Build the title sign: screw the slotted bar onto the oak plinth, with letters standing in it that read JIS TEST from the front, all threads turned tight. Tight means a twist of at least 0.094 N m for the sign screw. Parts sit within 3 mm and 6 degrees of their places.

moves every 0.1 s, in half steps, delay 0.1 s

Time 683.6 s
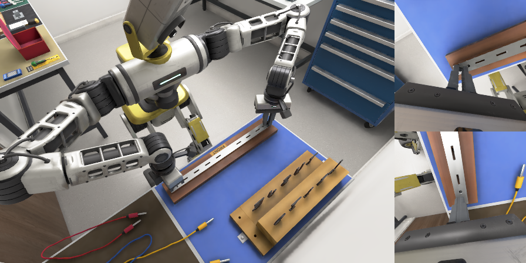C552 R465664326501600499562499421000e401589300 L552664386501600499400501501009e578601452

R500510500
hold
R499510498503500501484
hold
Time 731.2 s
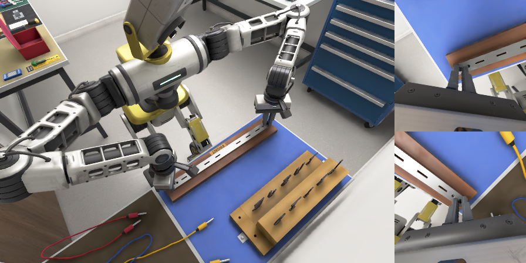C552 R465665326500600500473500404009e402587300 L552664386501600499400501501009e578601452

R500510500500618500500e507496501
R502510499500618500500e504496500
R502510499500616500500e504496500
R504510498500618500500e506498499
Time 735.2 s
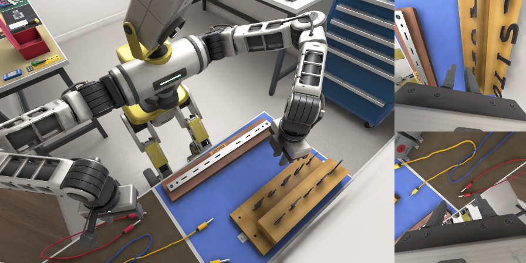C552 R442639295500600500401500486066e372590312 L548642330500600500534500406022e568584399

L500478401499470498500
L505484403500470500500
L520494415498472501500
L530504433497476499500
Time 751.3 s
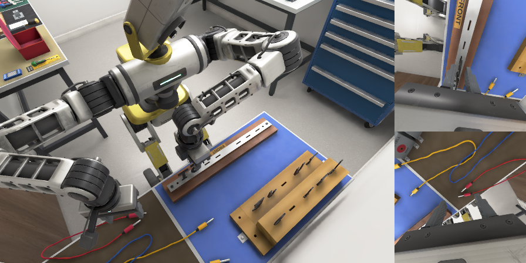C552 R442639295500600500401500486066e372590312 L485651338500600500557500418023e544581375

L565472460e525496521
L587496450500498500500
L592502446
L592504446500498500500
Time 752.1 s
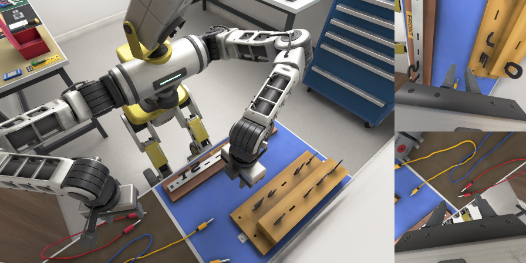C552 R442640295500600500401500486066e372590312 L521646317500600500559500419023e554586381

L559520448500498500500
L535524461
L517522479
L506514493
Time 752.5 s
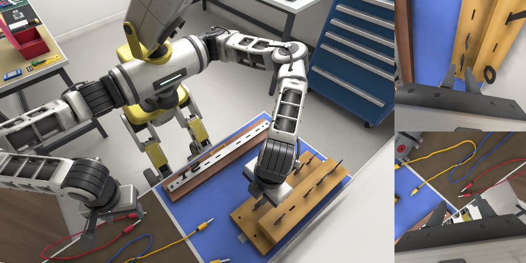C552 R442639295500600500401500486066e372590312 L530651308500600501560501420023e552591377

hold
hold
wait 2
L500510500
L499524498
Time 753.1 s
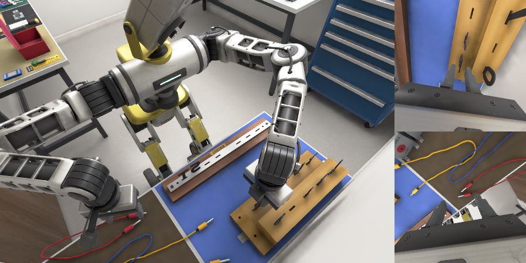C552 R442639295500600500401500486066e372590312 L531652308500600500560500420023e552592377

L500540500e500514496
L500546500e501516497
L500536500e501514497
L500524500
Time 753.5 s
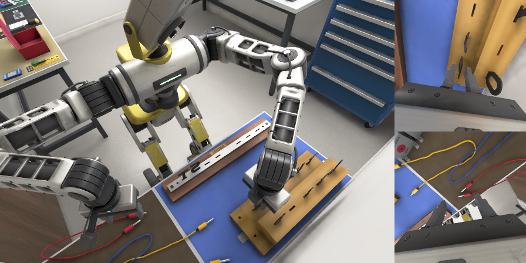C552 R442639295500600500401500486066e372590312 L531659308500600500560500420023e552594376

L498512501
hold
hold
L500498500499500498478
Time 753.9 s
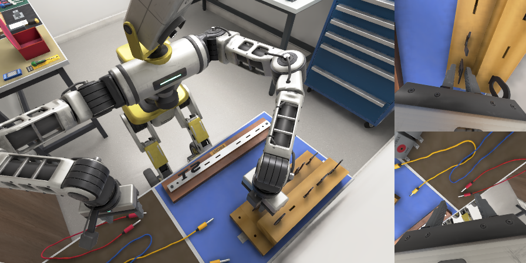C552 R442639295500600500401500486066e372590312 L530662308500600500560500420023e552596376

hold
L502500499500500500500
hold
L500498500
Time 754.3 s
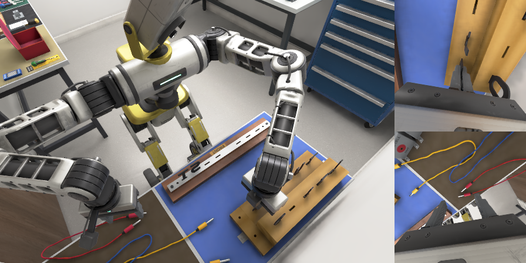C552 R442639295500600500401500486066e372590312 L531662308500600500560500420002e552596376

L498486501
L498470501
L495450504
L486440513500502500500
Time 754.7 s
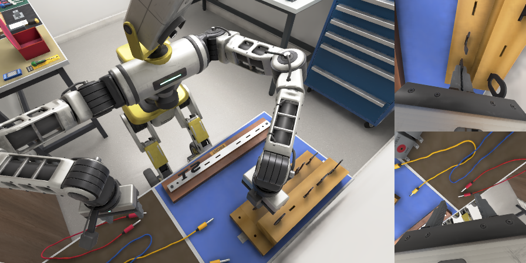C552 R442639295500600500401500486066e372590312 L530658308500600500560500420002e552593377

L463454535e509464518
L442480556e513468523
L432496567e515476522
L430500568501502502500e510480517
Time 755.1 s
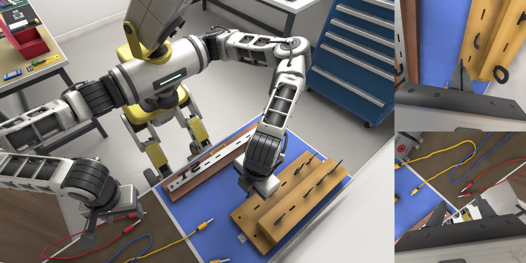C552 R442640295500600500401500486066e372590312 L523650315501600500559499419002e554588380

L430502568e506484513
L430504571e499484507
L431502570e493480503
L432504567503502501500
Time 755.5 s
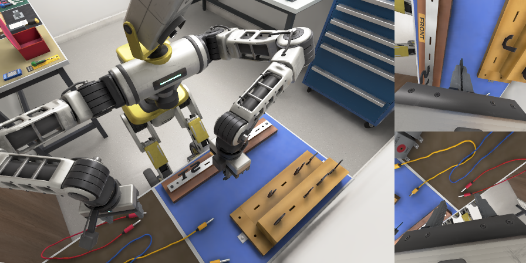C552 R442640295500600500401500486066e372590312 L506651332500600500558499419002e555582383

L444508560
L458510551
L476514533500500500500
L488516517
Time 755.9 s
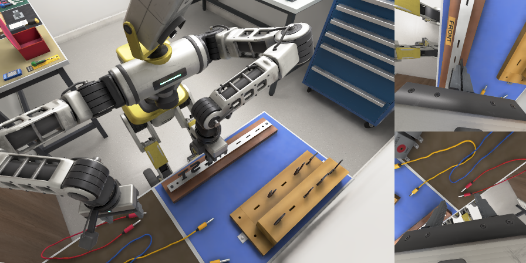C552 R442639295500600500401500486066e372590312 L495652344500600500558500418002e554581382

hold
hold
L500500500
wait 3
L500502500
L502506499
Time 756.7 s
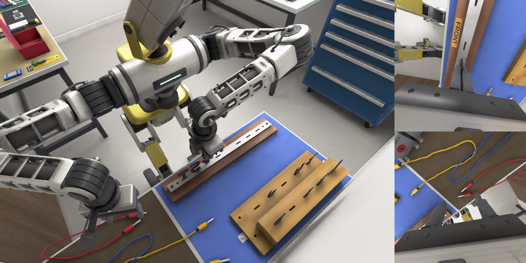C552 R442639295500600500401500486066e372590312 L494654346500600500558500418002e553582382

L502508499498502501500
L500510500
L500510500500500500500
L500510500
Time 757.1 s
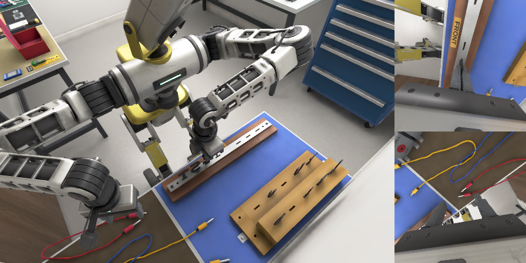C552 R442639295500600500401500486066e372590312 L494656346500600500557500418002e554583382

L500510500
L501510502
L500510500
L500510500
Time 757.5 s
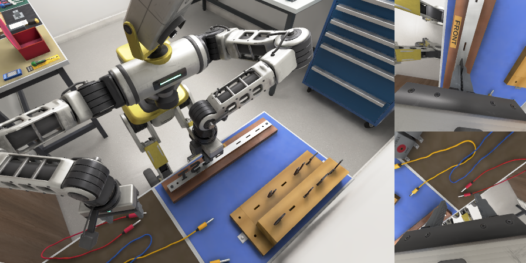C552 R442639295500600500401500486066e372590312 L494658345500600500557500418002e554584381

L501508502
hold
hold
L500500500
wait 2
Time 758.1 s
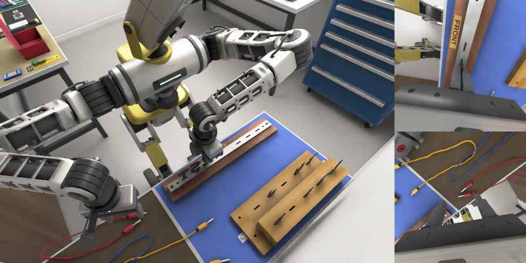C552 R442640295500600500401500486066e372590312 L494659345500600500557500418002e554584381

hold
L500500500500500500520
hold
hold
hold
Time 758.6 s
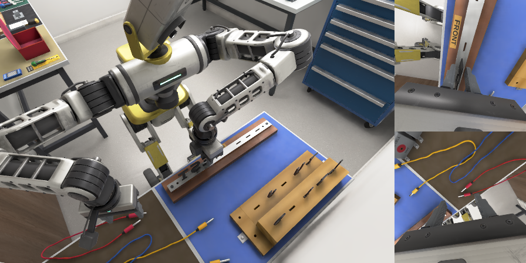C552 R442639295500600500401500486066e372590312 L494659345500600500557500418022e554584381

L500494500
L500482500
L501464502
L503440501
L518432500
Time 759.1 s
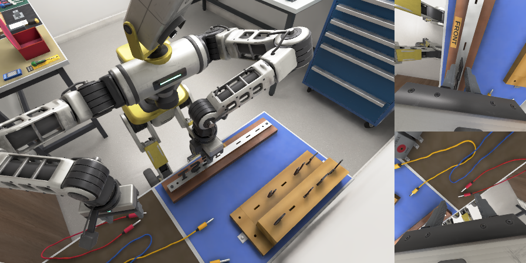C552 R442639295500600500401500486066e372590312 L494655346500600500557500418022e554582382

L552454502
L584480505e549498557
L600496506e552506564
L602500505500498500500
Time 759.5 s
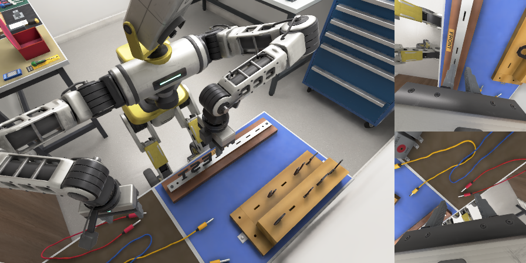C552 R442639295500600500401500486066e372590312 L507645346500600500557500418022e563580394

L605502506
L605504506
L605504506
L602504505502498499500e525514552
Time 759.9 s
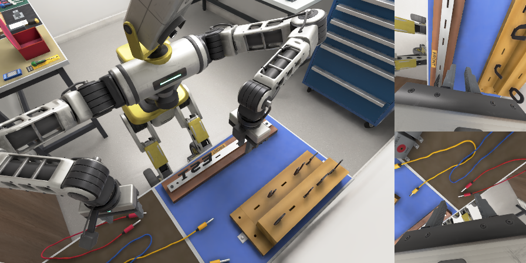C552 R442639295500600500401500486066e372590312 L527645347500600500558500419022e571584405

L604502504e520512548
L604502504e518512547
L603502507499498498500
L602502505
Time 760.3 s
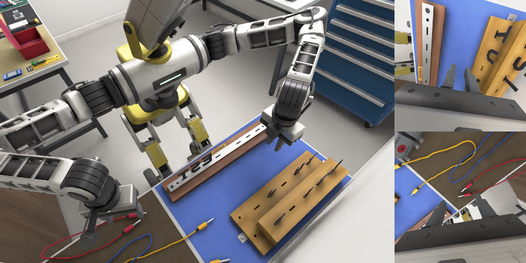C552 R442639295500600500401500486066e372590312 L552646349499600500559501419022e576588418

L603504502
L597510494
L576516478
L552522469
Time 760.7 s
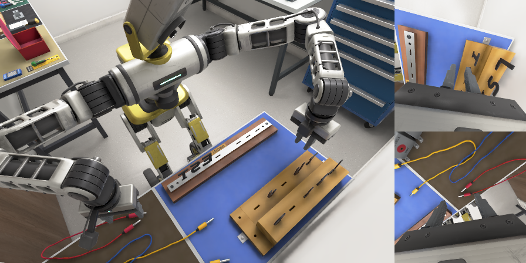C552 R442639295500600500401500486066e372590312 L574647348500600500559500420022e578592419

L526522475
L509518487
Le498496496
L500502500500498500500
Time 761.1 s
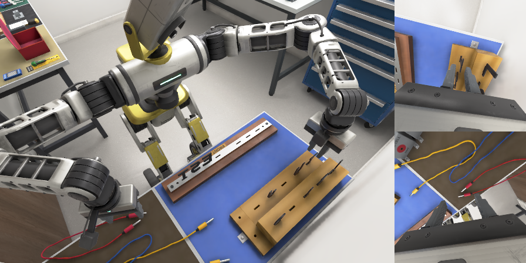C552 R442639295500600500401500486066e372590312 L579652344500600500559500420022e577593416

hold
L500500500
hold
hold
L500512500
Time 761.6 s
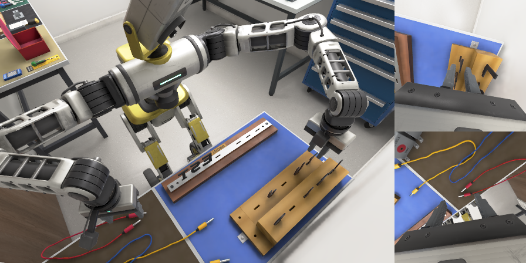C552 R442639295500600500401500486066e372590312 L579652344500600500560500420022e577593416

L500524500
L500538500
L500546500
L500538500
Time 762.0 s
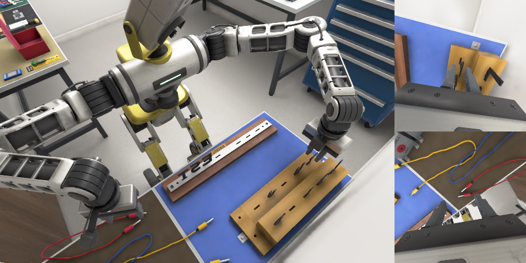C552 R442639295500600500401500486066e372590312 L579658344500600500560500420022e577595416

L500524500
L500510500
hold
hold
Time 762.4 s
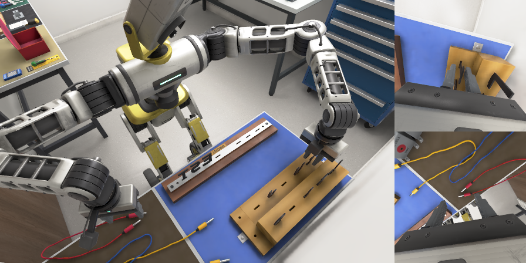C552 R442639295500600500401500486066e372590312 L579662344500600500560500420022e578597415

L500500500499502498478
hold
L500500500500500500500
hold
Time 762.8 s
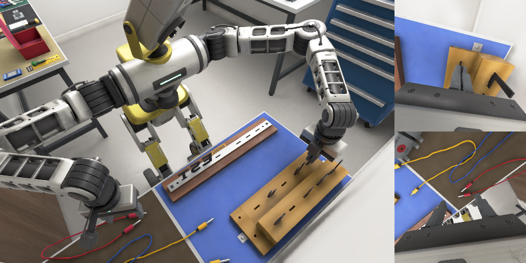C552 R442639295500600500401500486066e372590312 L579662344500600500560500420002e578597415

L499492498
L499478498
L496458500
L487440500e495470504
L461442501e494468507
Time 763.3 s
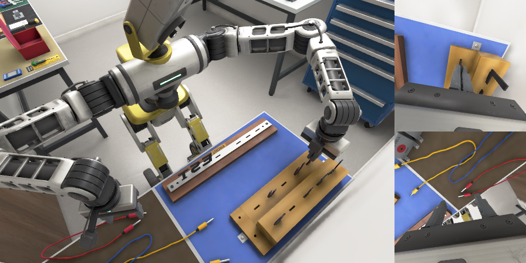C552 R442639295500600500401500486066e372590312 L578656344500600500560500420002e577594416

L426468502500502500500e495478498
L405492505e495486494
L398500504e493488486
L398502504e491490476
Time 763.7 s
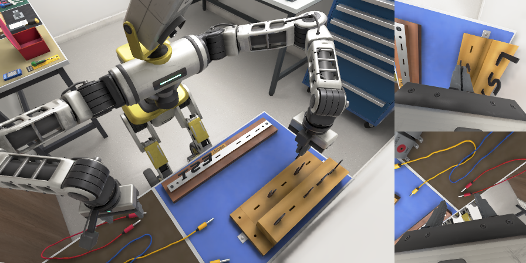C552 R442640295500600500401500486066e372590312 L562650345501600500559499419002e576590414

L397502502e488488470
L399502501501502502500e484484466
L400500503
L398500504
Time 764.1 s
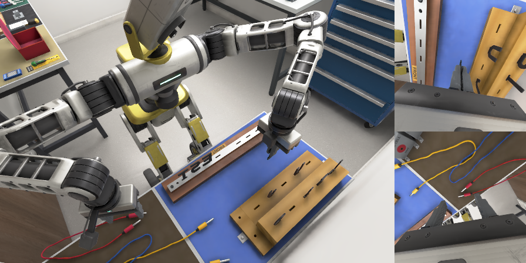C552 R442640295500600500401500486066e372590312 L542650345501600500559500419002e574587409

L398500504
L398502504
L399504506
L410504516e465484454
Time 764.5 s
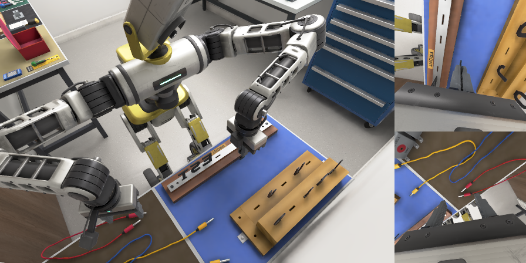C552 R442639295500600500401500486066e372590312 L517651346501600500558500419002e566584395

L430508531500502500500e476486472
L455512532e487494486
L477518522e497504493
L492514511501500502500e501504497
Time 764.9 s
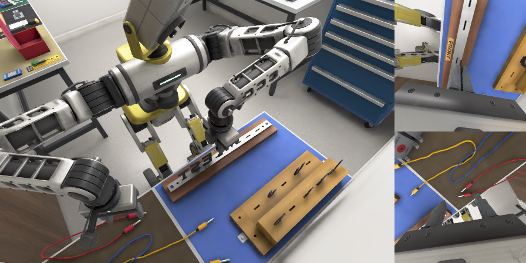C552 R442640295500600500401500486066e372590312 L504653351501600500558499418002e562583391

hold
hold
hold
hold
hold
